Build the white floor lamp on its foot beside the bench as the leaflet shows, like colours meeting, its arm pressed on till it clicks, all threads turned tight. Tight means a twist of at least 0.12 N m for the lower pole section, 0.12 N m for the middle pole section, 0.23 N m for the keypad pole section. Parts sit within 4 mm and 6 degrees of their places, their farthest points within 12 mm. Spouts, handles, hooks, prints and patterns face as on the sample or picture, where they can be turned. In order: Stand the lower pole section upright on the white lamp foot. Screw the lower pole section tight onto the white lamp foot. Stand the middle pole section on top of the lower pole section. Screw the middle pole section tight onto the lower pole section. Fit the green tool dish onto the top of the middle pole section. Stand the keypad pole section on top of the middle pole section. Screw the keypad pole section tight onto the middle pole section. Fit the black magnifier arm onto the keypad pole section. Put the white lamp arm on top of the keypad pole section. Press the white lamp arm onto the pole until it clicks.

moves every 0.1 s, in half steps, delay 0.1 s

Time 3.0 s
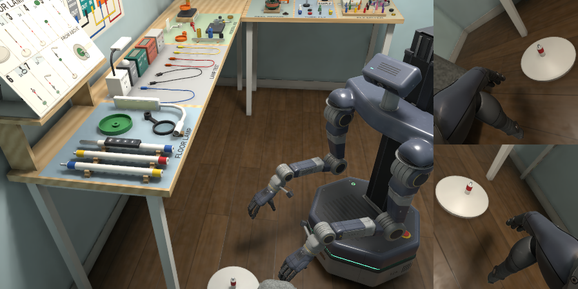C536 R544833558500600500407500464096t515488623i521606624m504606625r487607622l472604602e637795602 L567835477500600500593500536096t515512623i521394624m504394625r487393622l472396602e667796501

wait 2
Ri501500500r500489501l500498501
Ri502500500m501500500r500458494l502476507
Rm502500500r502436467l506446496
Rm502500500r503448447l507438468
Ri501500500r502475456l504461454
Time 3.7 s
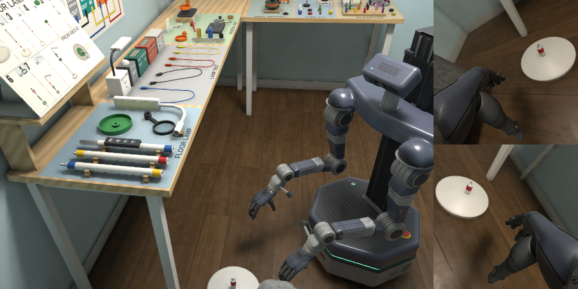C536 R544833558500600500407500464096t515488623i523605624m505606625r488564614l474578609e637795602 L567835477500600500593500536096t515512623i521394624m504394625r487393622l472396602e667796501

Rl502488462
Rl500500484
Rr500501495l501500495
R500496500 L500496500
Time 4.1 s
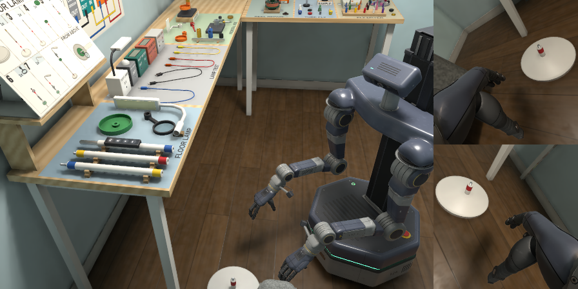C536 R544833558500600500407500464096t515488623i524605624m506606625r490539571l479539562e637795602 L567835477500600500593500536096t515512623i521394624m504394625r487393622l472396602e667796501

R500488500e500490500 L500488500e500490500
R500478500l500501499e500476500 L500476500e500476500
R500468500e500466500 L500468500e500466500
R502460501e500462500 L502460501e500462500
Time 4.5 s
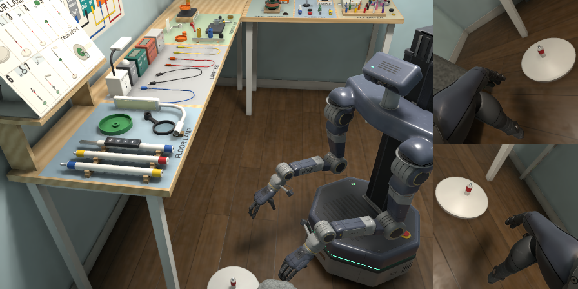C536 R544831558500600500407500464096t515488623i524605624m506606625r490540567l479539560e637793602 L567832477500600500593500536096t515512623i521394624m504394625r487393622l472396602e667793500

R502450501e498460499 L502452501e500460500
R502448501e498460499 L500450500e498460499
R500456500e497460500 L500454500e498460499
R501462498e499460502 L500458500e500460500
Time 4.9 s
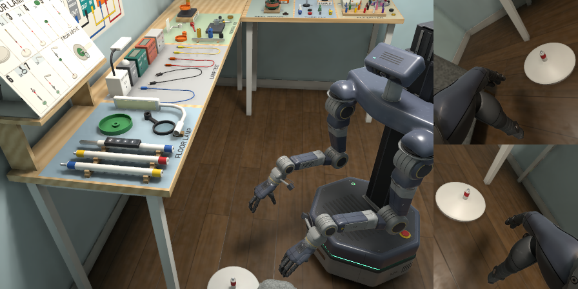C536 R544820558500600500407500464096t515488623i524605624m506606625r490540566l479539560e637784602 L567822477500600500593500536096t515512623i521394624m504394625r487393622l472396602e667784500

R501460498e500460500 L500460500e500460500
R502458501e500460500 L500458500e500460500
R500456503e500460500 L502458501e500460500
R500460500e500460500 L502460501e500460500
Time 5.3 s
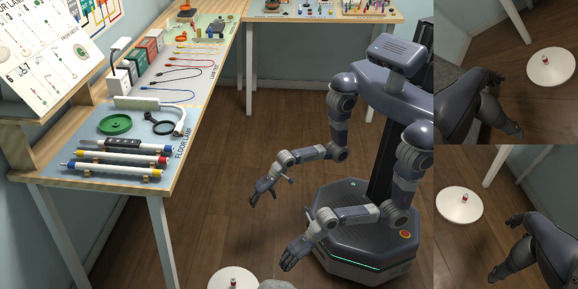C536 R544811558500600500407500464096t515488623i524605624m506606625r490540566l479539560e636775602 L567813477500600500593500536096t515512623i521394624m504394625r487393622l472396602e667775500

R500460500e498460499 L501460498e500460500
R501462498e500460500 L501462498e500460500
R500460500e500460500 L500460500e500460500
R502460501e500460500 L502460501e500460500
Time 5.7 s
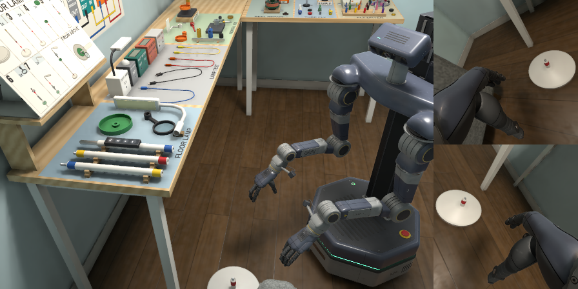C536 R544802558500600500407500464096t515488623i524605624m506606625r490540566l479539560e636766602 L567804477500600500593500536096t515512623i521394624m504394625r487393622l472396602e667766500

R502458501e500460500 L502458501e500460500
R500458500e500460500 L502458501e500460500
R500458500e500460500 L500458500e500460500
R500460500e500460500 L500460500e500460500
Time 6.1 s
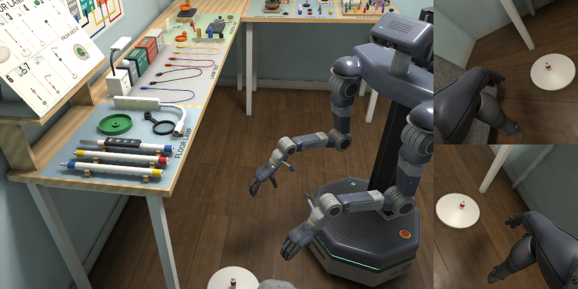C536 R544793558500600500407500464096t515488623i524605624m506606625r490540566l479539560e636757602 L567795477500600500593500536096t515512623i521394624m504394625r487393622l472396602e667757500

R502460501e500460500 L500460500e500460500
R502460501e500460500 L502460501e500460500
R501464498e502460501 L502464501e500460500
R501474498e502462501 L500474500e502462501
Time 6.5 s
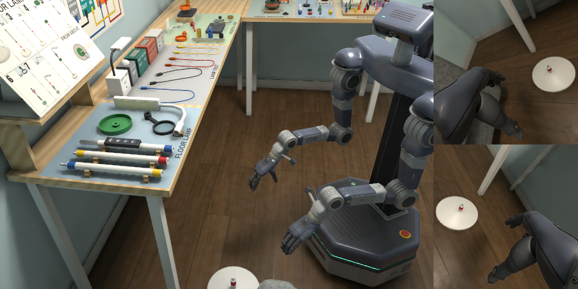C536 R544784558500600500407500464096t515488623i524605624m506606625r490540566l479539560e636748602 L567786477500600500593500536096t515512623i521394624m504394625r487393622l472396602e667748500

R502486501e503476500 L501484498e500476500
hold
hold
hold
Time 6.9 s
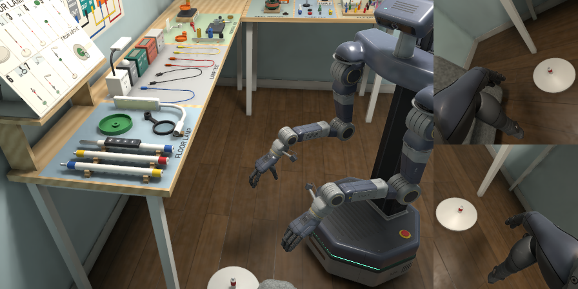C536 R544781558500600500407500464096t515488623i524605624m506606625r490540566l479539560e637742602 L567782477500600500593500536096t515512623i521394624m504394625r487393622l472396602e667743500

hold
R500496500
R500490500e497492500 L500490500e500492500
R500480500e500480500 L500480500e500480500
R500468500e500470500 L502470501e500470500
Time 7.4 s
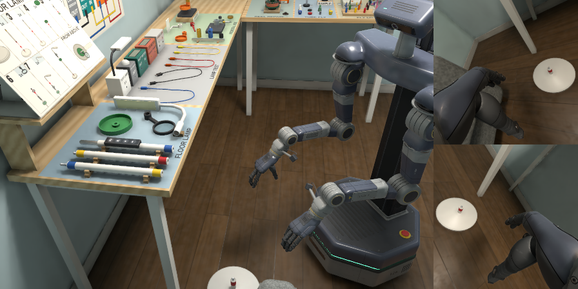C536 R544780558500600500407500464096t515488623i524605624m506606625r490540566l479539560e637742602 L567781477500600500593500536096t515512623i521394624m504394625r487393622l472396602e667742500

R502460501e500464500 L502462501e500464500
R503452500e500460500 L502452501e498460499
R502448501e498460499 L500446500e497458500
R500452500e497460500 L500450500e497460500
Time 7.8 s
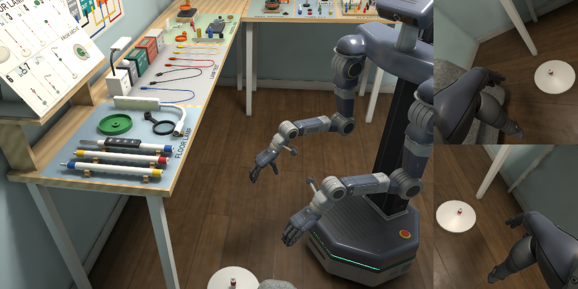C536 R544772558500600500407500464096t515488623i524605624m506606625r490540566l479539560e637734602 L567773477500600500593500536096t515512623i521394624m504394625r487393622l472396602e667735500

R500458500e497460500 L502456501e498460499
R503460500e500460500 L500460500e500460500
R502462501e500460500 L500462500e500460500
R502460501e500460500 L502460501e500460500
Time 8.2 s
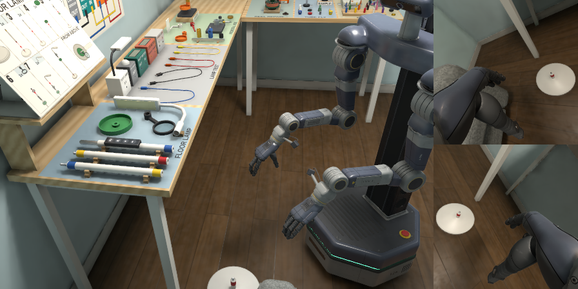C536 R544762558500600500407500464096t515488623i524605624m506606625r490540566l479539560e636725602 L567763477500600500593500536096t515512623i521394624m504394625r487393622l472396602e667726500

R502458501e498460499 L503458500e500460500
R502458501e500460500 L503460500e500460500
R501460498e500460500 L500460500e500460500
R501458498e498460499 L500458500e498460499
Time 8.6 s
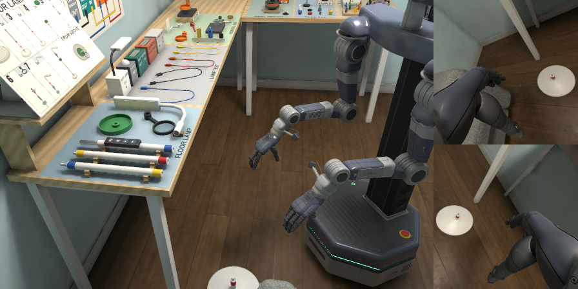C536 R544753558500600500407500464096t515488623i524605624m506606625r490540566l479539560e637716602 L567754477500600500593500536096t515512623i521394624m504394625r487393622l472396602e667717500

R500460500e500460500 L500460500e500460500
R502458501e500460500 L502458501e500460500
R502458501e500460500 L502458501e500460500
R502458501e500460500 L503458500e500460500
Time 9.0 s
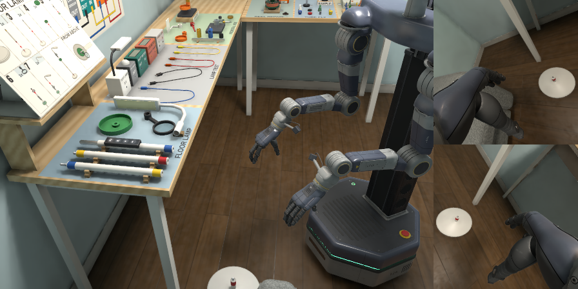C536 R544744558500600500407500464096t515488623i524605624m506606625r490540566l479539560e637707602 L567745477500600500593500536096t515512623i521394624m504394625r487393622l472396602e667708500

R500460500e500460500 L502460501e500460500
R500460500e500460500 L500460500e500460500
R502460501e500460500 L500460500e498460499
R503464500e500460500 L502462501e500460500
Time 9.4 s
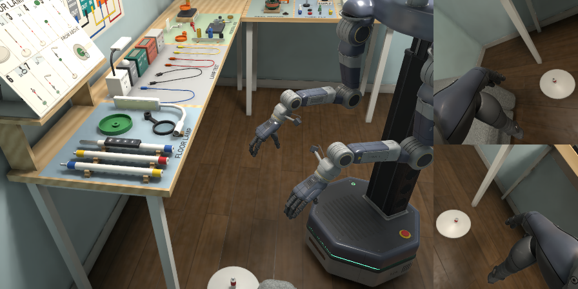C536 R544735558500600500407500464096t515488623i524605624m506606625r490540566l479539560e637698602 L567736477500600500593500536096t515512623i521394624m504394625r487393622l472396602e667698500

R503470500e502460501 L502470501e502460501
R502482501e500472500 L502482501e502472501
R500492500 L501492498
hold
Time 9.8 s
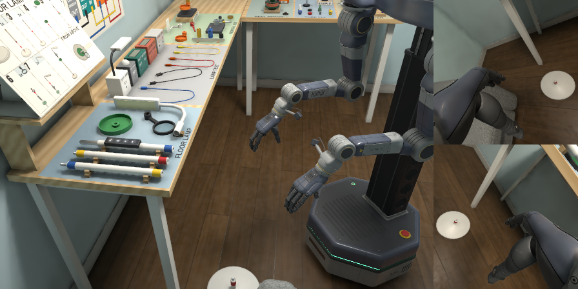C536 R544729558500600500407500464096t515488623i524605624m506606625r490540566l479539560e637690602 L567730477500600500593500536096t515512623i521394624m504394625r487393622l472396602e667690501

hold
hold
R491486508497496500500t500504501i500493501m500496500 L520494498502502507500
R474472515494492500500t500512501i500485501m500488500 L542490494505504512500
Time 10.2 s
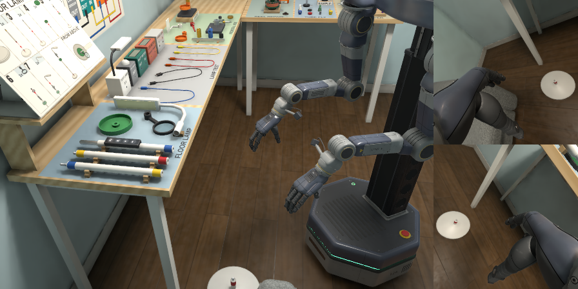C536 R544728558500600500407500464096t515488623i524605624m506606625r490540566l479539560e637690602 L567730477500600500593500536096t515512623i521394624m504394625r487393622l472396602e667691501

R455450525492490501500t500511501i500486501m500488500 L573484488509506518500
R440434531492490501500t500513500i500489500m500488500 L596478482510508522500
R434428536492488501500t500512500i500489500m500488500 L606472480509508523500
R434428536490488499500t500513500i500490500m500488500 L603468480509508523500
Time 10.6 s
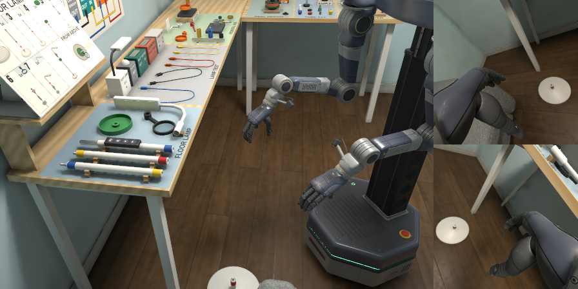C536 R534719563500600495410498457076t515500624i524590626m506594625r490540566l479539560e628691599 L581726474487599506594510532096t515512623i521394624m504394625r487393622l472396602e683689508

R432428534490488499500t500506500i500496500m500494500 L602464478510508522500
R431426536490488499500t500504500i500498500m500495500 L600460477510508522500
R432426534490490499500t500503500i500498500m500498500 L596454476510508522500
R434428536490490499500t500513499i500492499m500493499r500500498l500500498 L592446475510510522500
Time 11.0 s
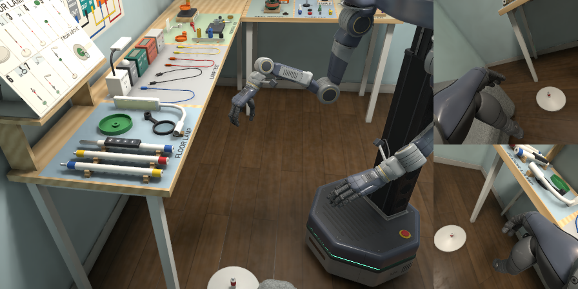C536 R519703571501599487414495449056t515511624i524581626m506583625r490540566l479539560e608687596 L603718469471595514593524528096t515512623i521394624m504394625r487393622l472396602e699681519

R434428536490490499500t500504500i500498500m500498500r500500499l501500500 L583438476509510523500
R434426536487490500500t500499500i500502500 L576432475512510523500
R435426534487490500500i500504500r500500501l500500501 L563426475512510523500
R433428533489492501500 L548426477510508522500
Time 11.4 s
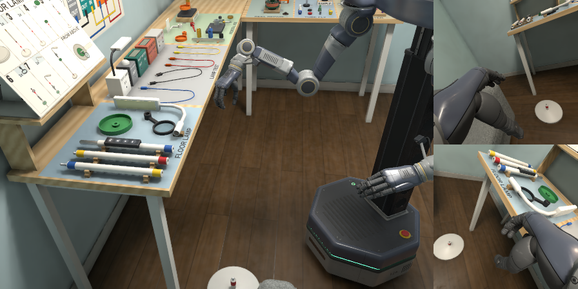C536 R504687578504598479419491443046t515517624i524578625m506579625r490540565l479539559e587678598 L621704464456587523589538525096t515512623i521394624m504394625r487393622l472396602e701679523

R432428534489492501500 L530444483510508519500
R434428536487492500500 L516466490510508513500
R435432534486494501500 L507484495506504508500
R440442531486494501500
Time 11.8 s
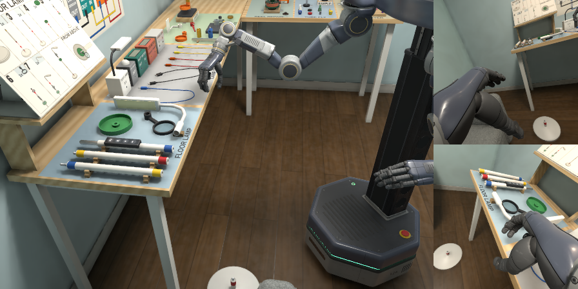C536 R489671586506595470423485438051t515514624i524580625m506580625r490540566l478539560e570661604 L628692460446578531584549522096t515512623i521394624m504394625r487393622l472396602e694683519

R457462524489494501500
R474482515492496501500
R489494507
hold
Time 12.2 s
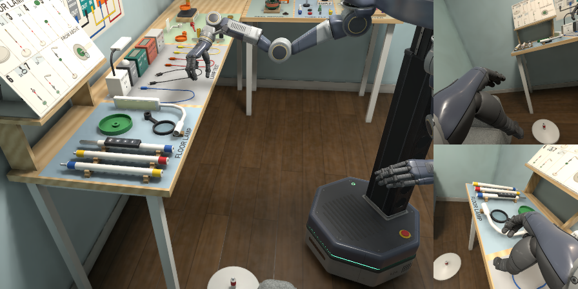C536 R478662591507592462426479436051t515514624i524580625m506580625r490540566l478539560e561645609 L628691460445577532583550523096t515512623i521394624m504394625r487393622l472396602e693684519

hold
hold
hold
R504500498
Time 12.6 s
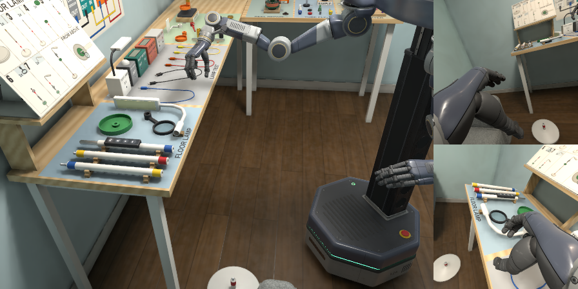C536 R478662591507592461426479437051t515514624i524580625m506580625r490540566l478539560e561645610 L628691460445577532583550523096t515512623i521394624m504394625r487393622l472396602e693684519

R506498500
hold
hold
hold
B501498502
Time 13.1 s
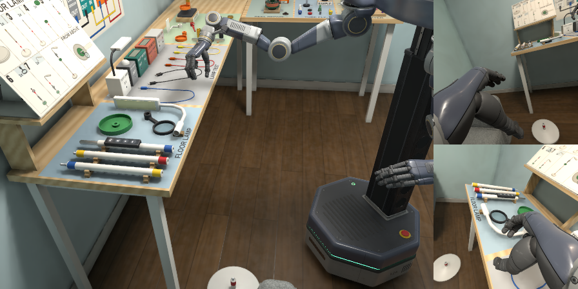C536 R478662591507592462426479437051t515514624i524580625m506580625r490540566l478539560e561645610 L628691460445577532583550523096t515512623i521394624m504394625r487393622l472396602e693684519

B505492510
B510483520
B515474530
B521466539
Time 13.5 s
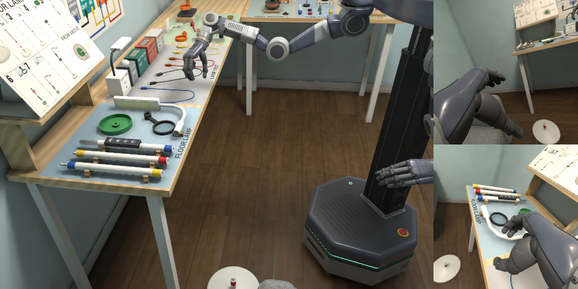C536 R475661587508592462428479434051t515514624i524580625m506580625r490540566l478539560e557645609 L629691461444577530583550526096t515512623i521394624m504394625r487393622l472396602e691684522

L499498504 B525459548
B529454555
R500500500 B532450560
B534447563
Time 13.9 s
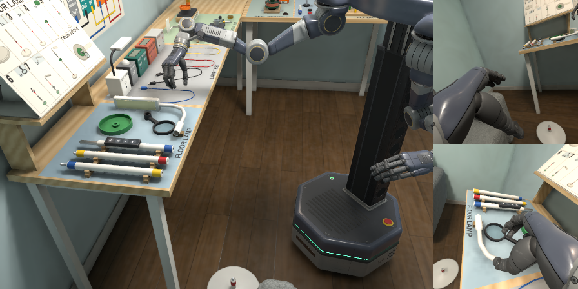C536 R455662571513592463438479425051t515514624i524580625m506580625r490540566l478539560e533645604 L626691469440577522578550537096t515512623i521394624m504394625r487393622l472396602e679684538

B535445565
B535445566
B535446565
B533449562
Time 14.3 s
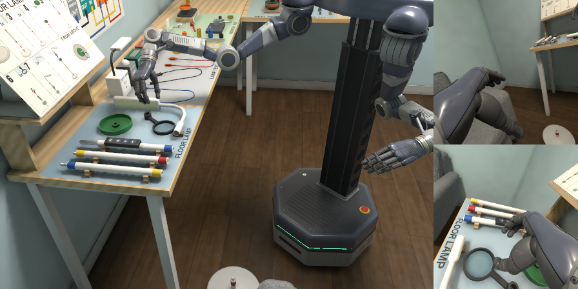C536 R432662545521592467454479414051t515514624i524580625m506580625r490540566l478539560e503645593 L620691478437577509569550552096t515512623i521394624m504394625r487393622l472396602e659684557

B530453557
B526458550
B522464543
B518471534
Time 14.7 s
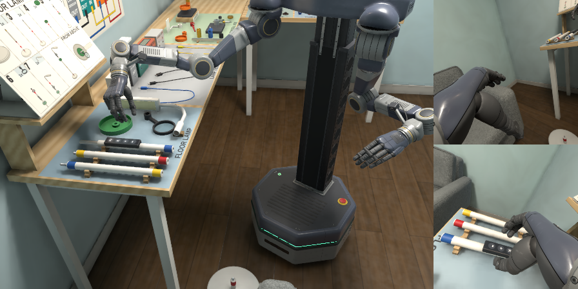C536 R417662517526592471470479407051t515514624i524580625m506580625r490540566l478539560e478645577 L614691485437577498559550563096t515512623i521394624m504394625r487393622l472396602e638684569

B513479525
B507488515
hold
hold
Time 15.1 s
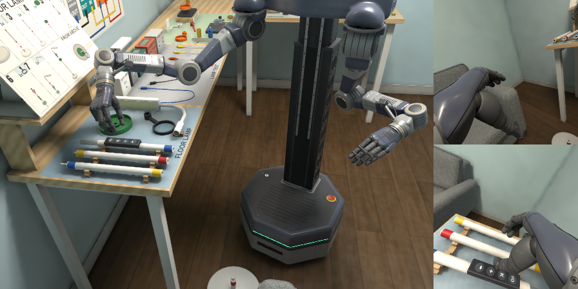C536 R412662503529592473478479405051t515514624i524580625m506580625r490540566l478539560e468646568 L611691488437577493554550568096t515512623i521394624m504394625r487393622l472396602e628684574

hold
hold
hold
hold
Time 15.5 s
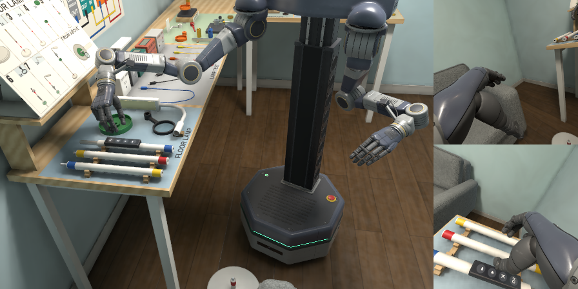C536 R413662504528592473478479405051t515514624i524580625m506580625r490540566l478539560e468645568 L612691488437577493553550568096t515512623i521394624m504394625r487393622l472396602e628684574

hold
hold
hold
hold
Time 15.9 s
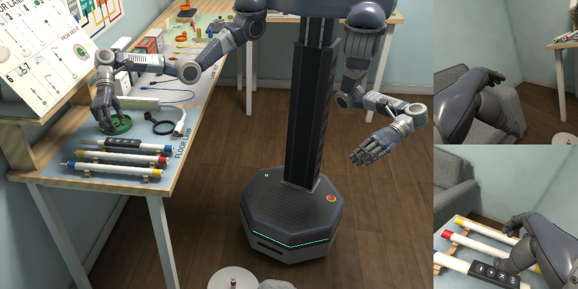C536 R412662504528592473478479405051t515514624i524580625m506580625r490540566l478539560e468645568 L611691488437577493553550568096t515512623i521394624m504394625r487393622l472396602e628684574

R510502467500494500500
R519506437500490500500
R516502453
R507498485
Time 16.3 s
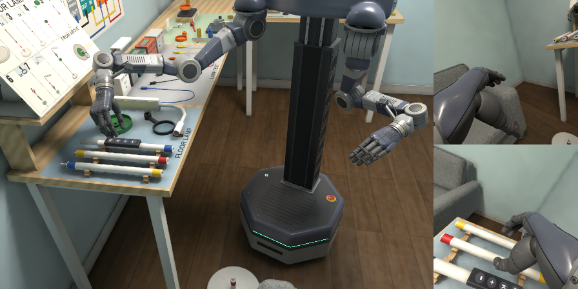C536 R414663497530592475482479404051t515514624i524580625m506580625r490540566l478539560e468641565 L611691488437577493553550568096t515512623i521394624m504394625r487393622l472396602e628684574

hold
hold
hold
hold
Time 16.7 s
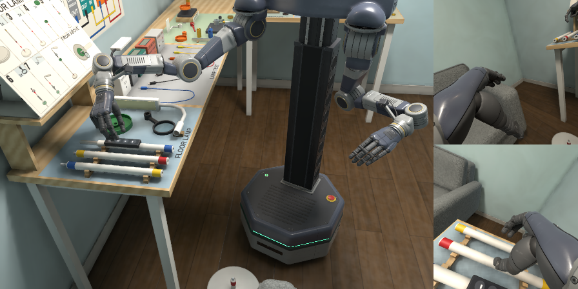C536 R415663495530592475482479404051t515514624i524580625m506580625r490540566l478539560e468641565 L611691488437577493553550568096t515512623i521394624m504394625r487393622l472396602e628684574

R502520501t500506500i500495500m500495500
R502542501
R500556500i500495500m500495500
R500562500t500504500i500495500m500495500
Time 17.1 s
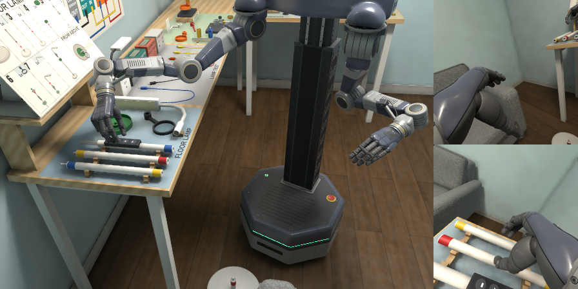C536 R415668495530592475482479404044t515518624i524577625m506576625r490540566l478539560e469643565 L611691488437577493553550568096t515512623i521394624m504394625r487393622l472396602e628684574

R502566501t500504500i500496500m500495500
R502562501i500496500m500495500
R502548501t500504500i500496500m500495500
R502532501t500504500i500496500m500495500
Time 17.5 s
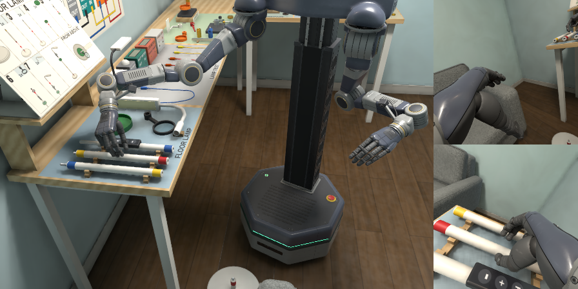C536 R414682494530592475482479404034t515522624i524571625m506570625r490540566l478539560e470646566 L611691488437577493553550568096t515512623i521394624m504394625r487393622l472396602e628684574

R503516500500500500500t500504500i500496500m500495500
R503506500t500504500i500496500m500495500
R502500501t500504500i500496500m500495500
Rt500504500i500496500m501500500
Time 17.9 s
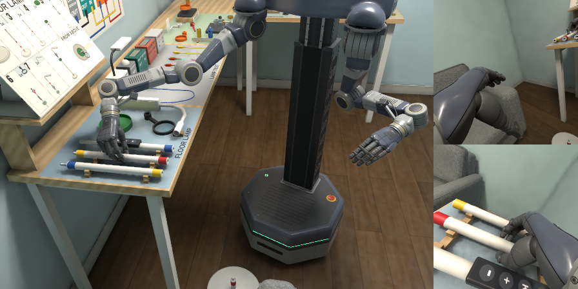C536 R414687494530592475482479404024t515527624i524567625m506565626r490540566l478539560e469646566 L611691488437577493553550568096t515512623i521394624m504394625r487393622l472396602e628684574

Rt499500500i500495500
Rt500502499i500499500m500498499
Rt501512496i499495498m499492497r500500499l501500499
Rt502524492i498491496m499487495r500500497l501500497
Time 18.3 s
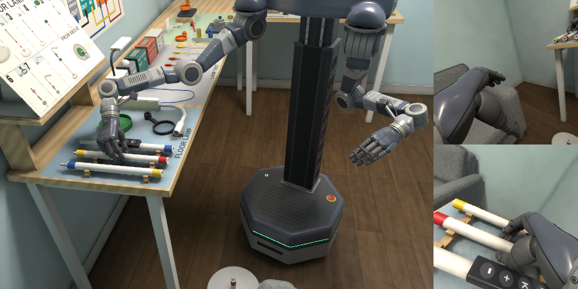C536 R414687494530592475482479404022t515527625i524564626m507564626r490540566l478539560e469646566 L611691488437577493553550568096t515512623i521394624m504394625r487393622l472396602e628684574

Rt503529489i498487495m499486494
Rr500500497
Rm499486494r500500497l501500498
Rt502527490l501501498
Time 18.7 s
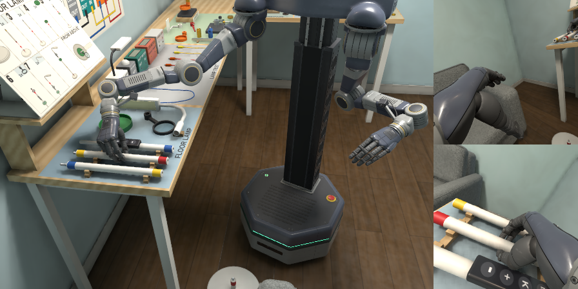C536 R414687494530592475482479404018t516530624i523563625m506563625r490540563l479539557e469646566 L611691488437577493553550568096t515512623i521394624m504394625r487393622l472396602e628684574

R504488501m500486494r500500497l501501498
R504472501r500500497l500500498
R513450500500500506500
R527432502501502511500r500501497l500500498
